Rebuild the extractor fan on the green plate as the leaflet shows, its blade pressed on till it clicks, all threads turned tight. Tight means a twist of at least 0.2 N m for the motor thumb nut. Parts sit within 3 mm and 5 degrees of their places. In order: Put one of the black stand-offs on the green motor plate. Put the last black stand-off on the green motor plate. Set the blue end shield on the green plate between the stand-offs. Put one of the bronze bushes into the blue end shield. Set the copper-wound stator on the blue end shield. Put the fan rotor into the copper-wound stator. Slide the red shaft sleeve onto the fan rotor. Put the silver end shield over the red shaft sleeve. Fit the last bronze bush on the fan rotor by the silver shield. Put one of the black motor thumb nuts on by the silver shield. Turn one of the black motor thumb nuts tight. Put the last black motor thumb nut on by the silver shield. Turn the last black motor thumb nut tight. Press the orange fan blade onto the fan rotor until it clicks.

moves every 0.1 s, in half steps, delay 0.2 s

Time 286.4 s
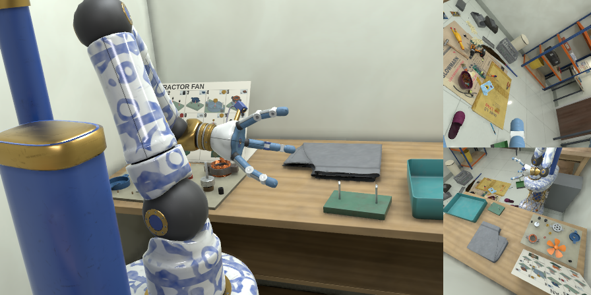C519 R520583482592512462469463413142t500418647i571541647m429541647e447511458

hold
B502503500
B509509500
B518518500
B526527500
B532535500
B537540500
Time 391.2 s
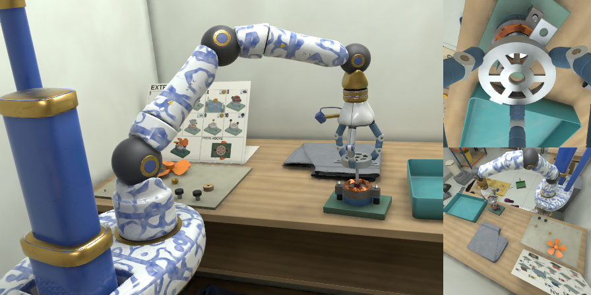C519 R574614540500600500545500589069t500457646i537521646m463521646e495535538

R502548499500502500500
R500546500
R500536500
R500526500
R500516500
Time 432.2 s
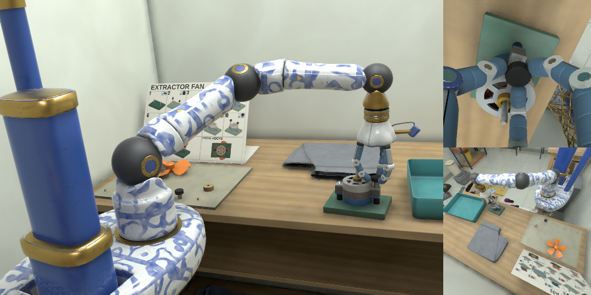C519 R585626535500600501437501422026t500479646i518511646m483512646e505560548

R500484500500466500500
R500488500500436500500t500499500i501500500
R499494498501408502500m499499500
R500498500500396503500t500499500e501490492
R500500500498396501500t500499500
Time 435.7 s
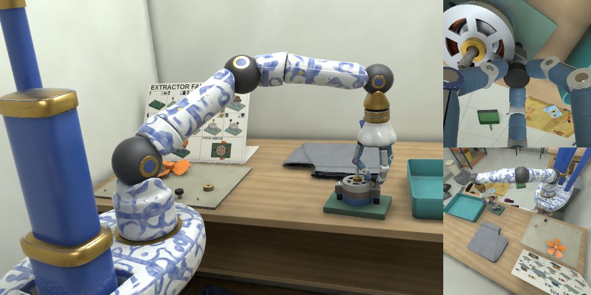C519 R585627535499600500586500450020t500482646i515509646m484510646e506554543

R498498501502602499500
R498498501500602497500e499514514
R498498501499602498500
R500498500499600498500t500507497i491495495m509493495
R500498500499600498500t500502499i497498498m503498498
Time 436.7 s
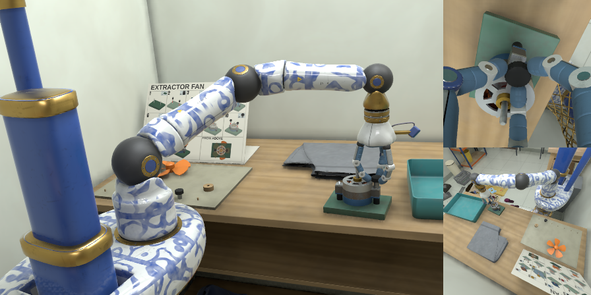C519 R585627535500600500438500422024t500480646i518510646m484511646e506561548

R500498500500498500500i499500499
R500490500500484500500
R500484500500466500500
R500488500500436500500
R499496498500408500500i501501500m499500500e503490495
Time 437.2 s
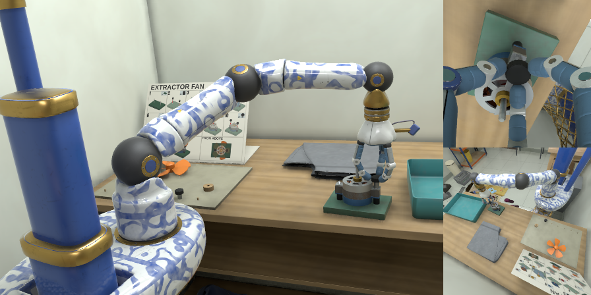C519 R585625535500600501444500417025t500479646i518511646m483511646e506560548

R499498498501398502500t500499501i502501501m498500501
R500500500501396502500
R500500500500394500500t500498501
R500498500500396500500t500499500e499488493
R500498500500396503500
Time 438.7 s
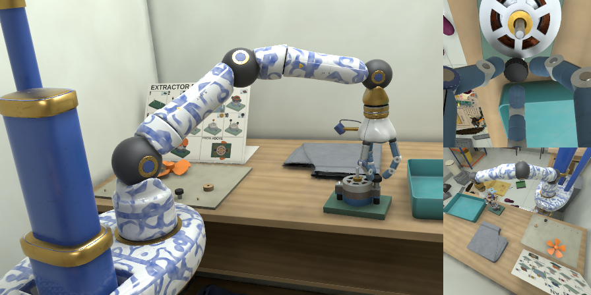C519 R585624535500600499574501568029t500477647i519511647m481511647e505549540

R500518503500454500500t500503500i498499500m503498500
R500512500500476500500t500505500i496497500m505497500
R499504498500488500500t500505500
R500500500500498500500t500501500i499499500m502499499
R500500500500512500500t500504498i495497497m507496496
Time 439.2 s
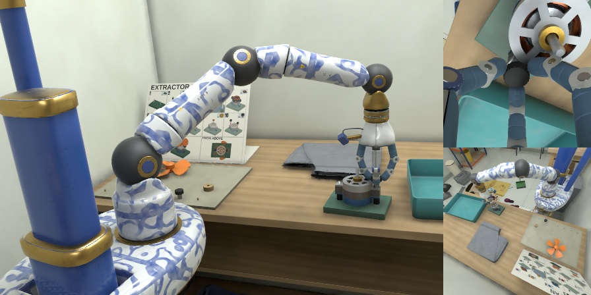C519 R585627535500600500530500595023t500480647i517510647m483509647e506548538

R500500500500548500500t500508496i490494494m512493493
R500500500499584498500t500510495i487493493m514492492
R498498501499598498500i488494494m513492493
R498498501500600500500m512492493e500516516
R500498500502600499500m512491493
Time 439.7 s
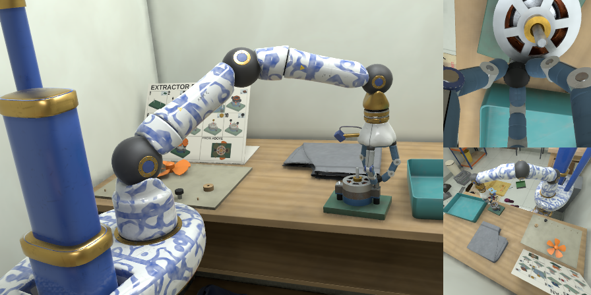C519 R585627534500600499568500573020t500481646i516509646m485509646e506549539

R500498500500602497500
R498498501499602498500
R498498501500602500500e500518513
R498498501502602499500
R498498501499600498500
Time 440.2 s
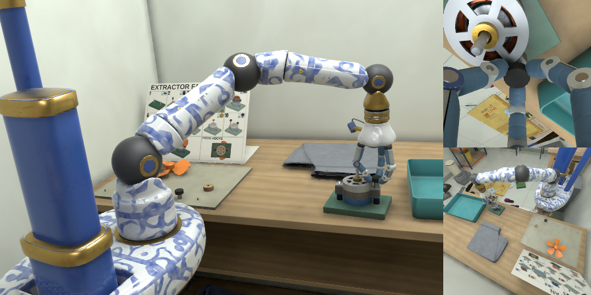C519 R585627534499600499599500486020t500482646i516509646m485509646e506553542

R500498500499600498500
R498498501502600499500e500514510
R498498501502602499500
R501496502499602498500
R500496500499600498500
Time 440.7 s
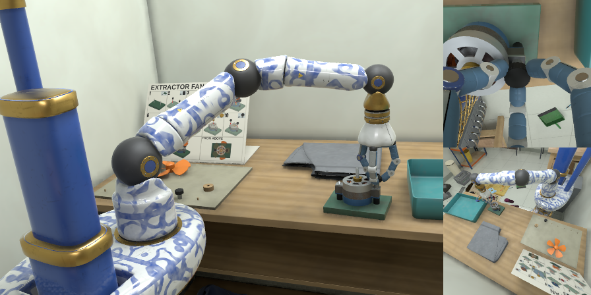C519 R585627534499600501544501410020t500482646i516509646m485509646e506557545

R498498501499600498500t500507497i491495496m509492495e499512511
R500498500499602498500t500502499i497498499m503497499
R501496502500594500500t500499500i500501500m499500500
R500498500502558499500t500499500i501501500m499501500
R500498500499520498500t500498500i501501499m498500499
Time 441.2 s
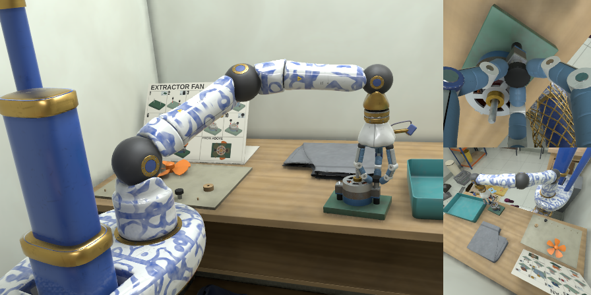C519 R585627535500600500452500413022t500481646i517510646m484510647e506560548

hold
R500500500500500500500
R500498500500496500500
R500490500500484500500e500500500
R499484498501466502500e500498497
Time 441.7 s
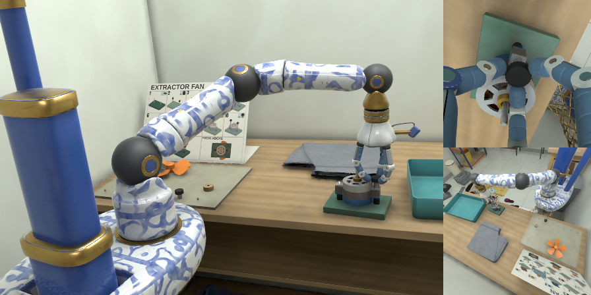C519 R585627535500600500438500422026t500479646i518511646m483511646e506561548

R499488498501436502500m499501500
R500494500500408500500t500499501i501500501m498501501
R500500500500398500500
R500500500501396502500e501490492
R500500500500394503500t500499500
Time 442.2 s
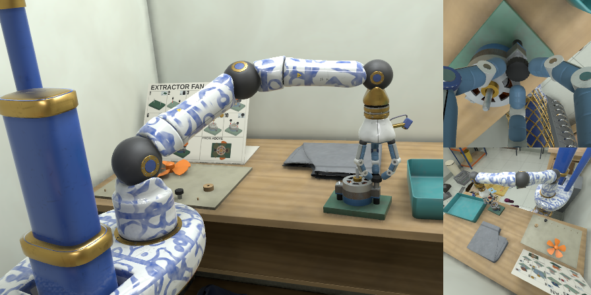C519 R585624535500600500490500401027t500479646i519511646m481511646e505558547

R500500500498396501500
R500498500500396500500
R499498498501396502500e501490492
R500500500500396503500
R501500502500396503500
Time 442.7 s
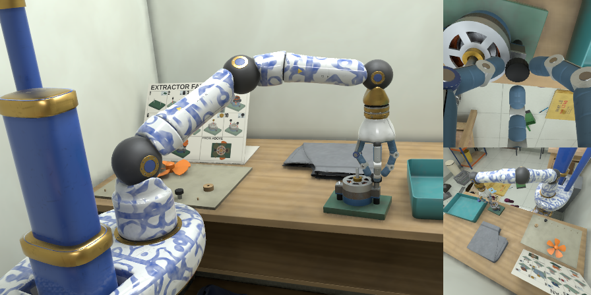C519 R585624535500600500579500438029t500477647i519511647m481511647e505554544

R500500500501396502500
R499498498500396500500e498486491
R500498500500394500500
R500500500501396502500
R500500500501396502500
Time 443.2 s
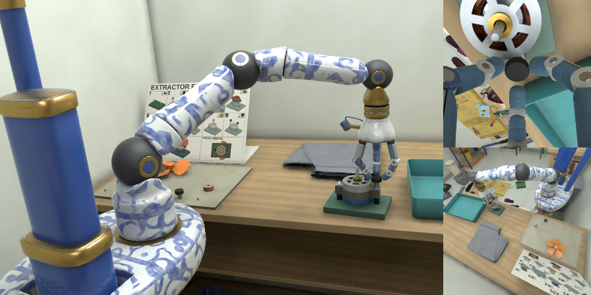C519 R585624535500600499594500533029t500477647i519511647m481511647e505551541

R500500500498400501500e499490493
R500510500498426501500
R500518500500452500500t500503500i497499500m503498500
R499512498500474500500t500505500i496497500m505497500
R500502500500488500500t500505500i496497500
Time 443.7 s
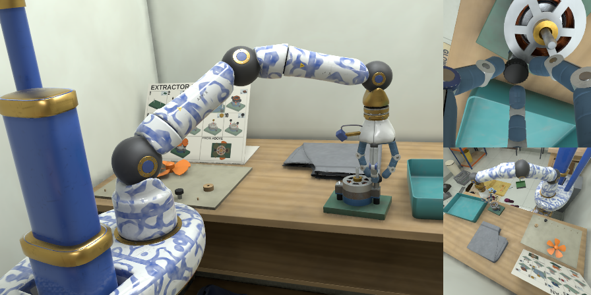C519 R585626535500600499537501593029t500477647i519511647m481511647e505548538

R500500500500498500500t500503499i497498499m503498499
R500500500500512500500t500506497i492496496m508495496
R498500501500548500500t500510495i487493493m513493493
R500500500500584500500t500510495i486493492m513492492
R500500500499598498500i487493493e498516517
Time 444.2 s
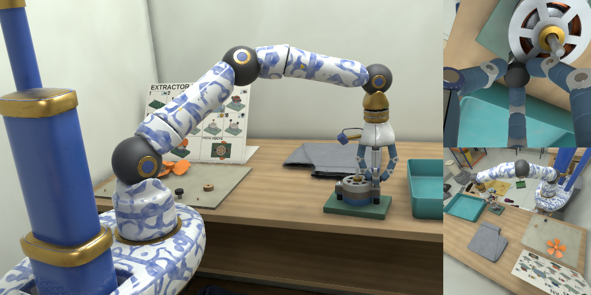C519 R585627535500600499538500593021t500481647i516509646m484510647e506548538

R500498500500602497500
R500498500500602497500
R500498500500600500500
R498498501500600500500e501518514
R498498501500602497500
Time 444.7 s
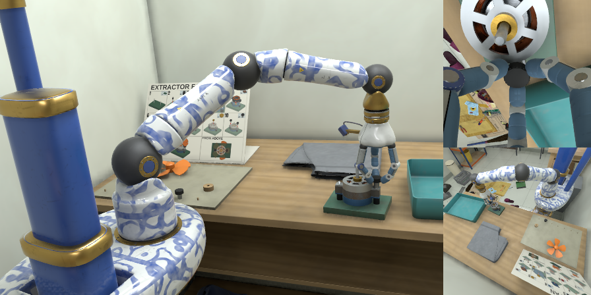C519 R585627534500600499597500524020t500482646i516509646m485509646e505551541

R498498501500602497500
R500498500500600500500
R500498500500602500500e502516509
R500498500499602498500
R498498501499602498500
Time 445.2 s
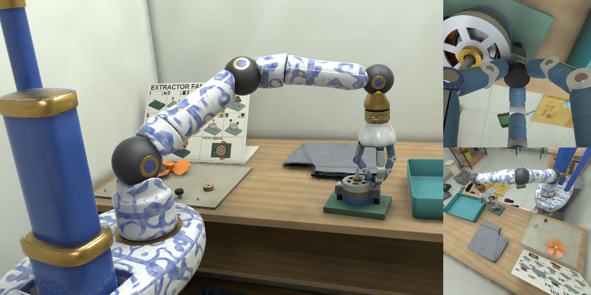C519 R585627534499600500575501434020t500482646i515509646m484509646e506555544

R498498501500600497500
R500498500500600497500e499514511
R500498500500600500500t500507497i490495495m509493495
R500498500500600500500t500502499i497498499m503498499
R498498501499594498500t500499500i501500500m499500500
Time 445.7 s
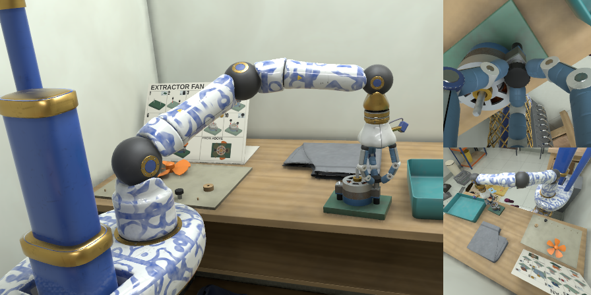C519 R585627534500600501487501401020t500482646i516509646m485510646e506559547

R498498501499558498500t500499500i501501500m499501500
R500498500500520500500t500498500i501501500m498501500
Ri500501499
hold
R500498500500498500500
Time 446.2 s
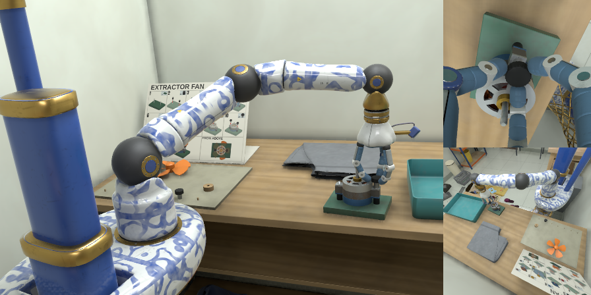C519 R585627535500600501437500422025t500480646i519510647m483511646e506561548

R500490500500484500500e501502502
R500482500500466500500
R500488500500436500500i500501500m499500500
R499496498500408500500t500499501i501501501
R500500500500396503500m498500500e501492492
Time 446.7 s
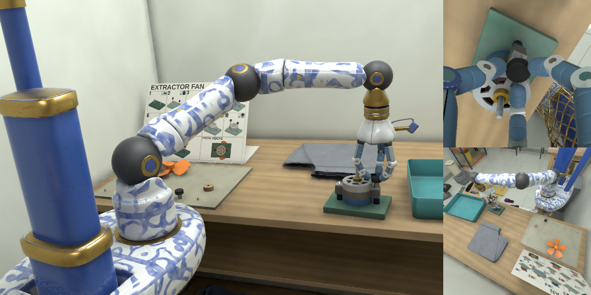C519 R585625535500600501454501411026t500479646i518510646m482511647e506560548

R500498500500396503500t500499500
R500500500501396502500t500499500
R500500500501396502500
R500500500500394500500e501490494
R500500500500394500500
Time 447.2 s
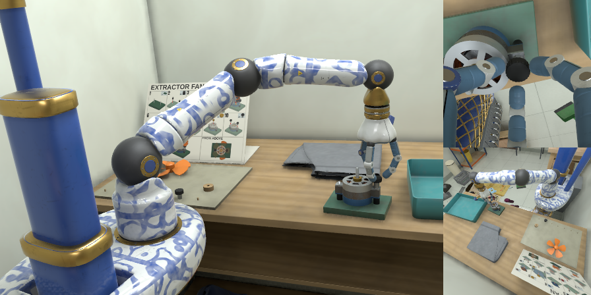C519 R585624535499600500548501412029t500478647i519511647m480511647e506556545

R498498501501396502500
R500498500500396503500
R502500499498396501500e499492493
R500500500500394500500
R500500500501396502500
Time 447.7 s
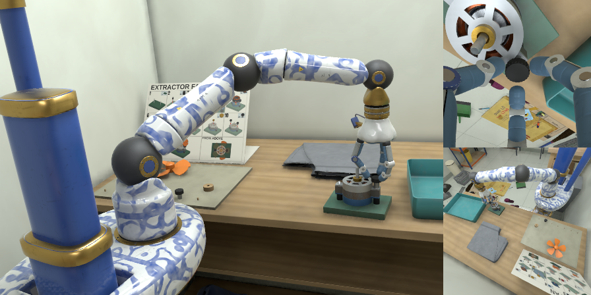C519 R585624535499600500600501494029t500478647i519511647m480511647e505553542

R500498500501396502500
R500498500500398500500e500488490
R497500500498400501500
R500510500498424501500
R500518500500454500500t500503500i497498500m502499500
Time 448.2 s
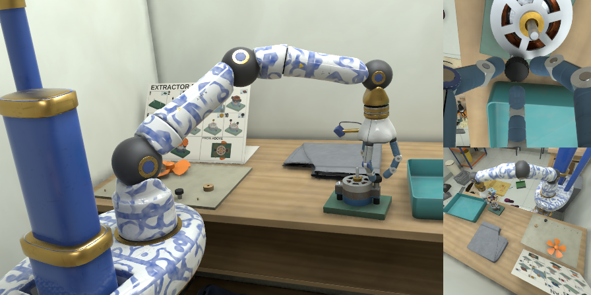C519 R585624535500600500559500581029t500478647i519511647m480511647e505549539

R500514500500474500500t500505500i495497500m504498500
R500502500500488500500t500505500
R500500500500498500500t500500499i496497500m504497500
R500500500500512500500t500504498i496497497m504498498
R500500500500550500500t500510496i489493494m510494495
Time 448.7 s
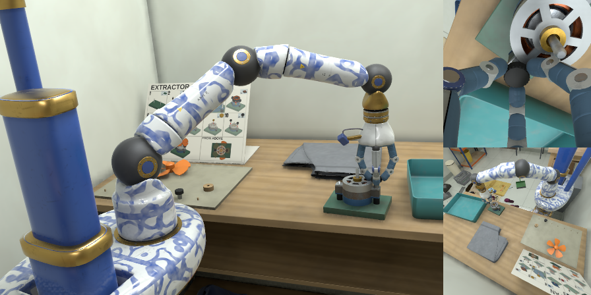C519 R585627535500600499529500596023t500480647i516510647m483510647e505548538

R500500500500588500500t500515494i483490490m516491491e501516517
R500500500500604500500t500512495i485492492m513492493
R500500500500606497500t500512494i483491490m514490491
R500498500500606497500t500514493i482491489m516489490
R500498500500606500500i481490489m517488490e500518513
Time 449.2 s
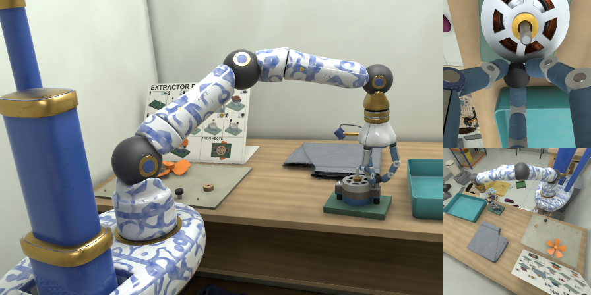C519 R585627535500600499583501556020t500482646i516508646m485510646e506551540

R500498500500608500500
R500498500499608498500
R500498500499608498500
R500498500500606497500e500516513
R500498500500606497500
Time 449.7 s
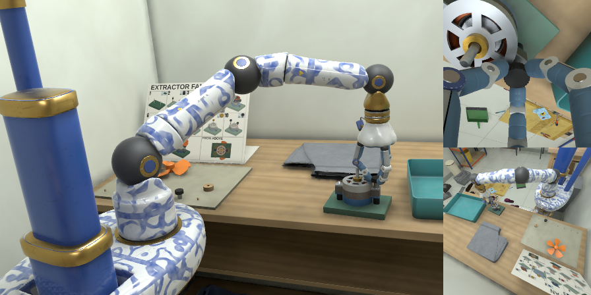C519 R585627535499600500591501458019t500482646i515509646m484510646e506554544

R498498501499606498500
R500498500500606500500
R500498500500606500500t500510495i485493492m513490492e501514507
R498498501499608498500t500503499i495497498m504496498
R498498501499600498500t500499500i501500500m499500500
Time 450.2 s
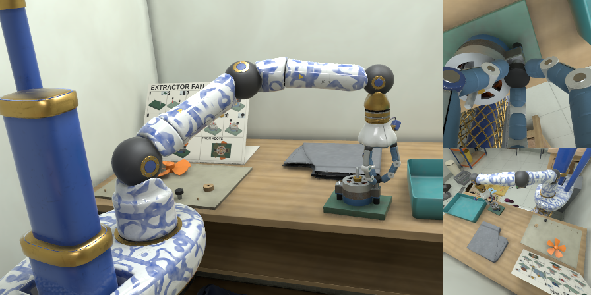C519 R585627535499600501512501401019t500482646i515509646m485510646e506558546

R498498501499560498500t500498500i501501500
R500500500500520500500t500498500m497500500
Rt500498500i500502499
Rm498501500
R498498501500498500500
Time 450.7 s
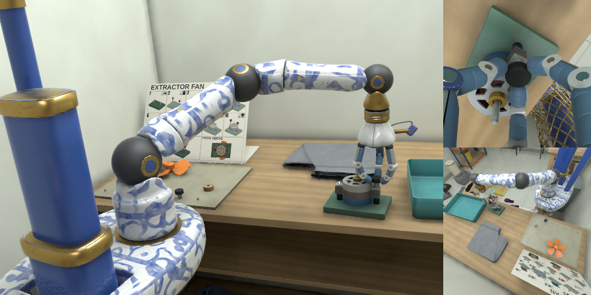C519 R585627535499600501455500410025t500480646i518509647m483511647e506560548

R500490500500484500500m499500500e496498501
R500482500500466500500e497496500
R500486500500438500500i501500500
R499496498500414500500t500499500i501501500
R500500500501406502500m499500500
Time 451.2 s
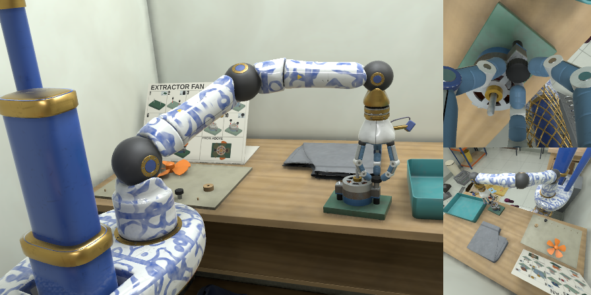C519 R585625535500600500474500403027t500479646i518510646m481512647e506560547

R500498500501404502500e501492492
R502498499500404500500
R500500500500402500500t500499500
R500500500501402502500
R500500500500402503500e501490492
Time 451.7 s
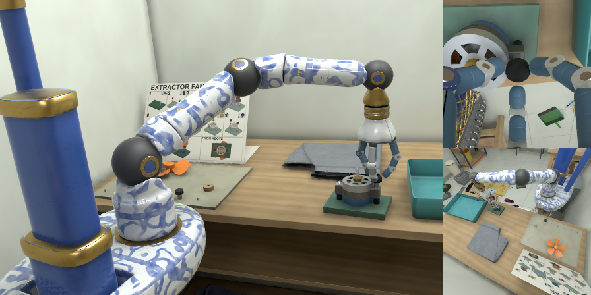C519 R585624535500600500560500420029t500478646i519511646m480512647e505556545

R500498500498404501500
R500500500500402500500
R499500498501402502500e498490491
R500498500501404502500
R500500500498404501500
